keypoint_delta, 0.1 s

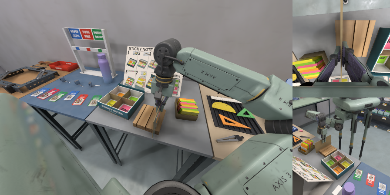R 66 332 322, 0 100 0, -93 0 37, 2. Base. Camera 443, 0 64 77, 100 0 0

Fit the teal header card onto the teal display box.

R500491500496500502504500498 B500500500
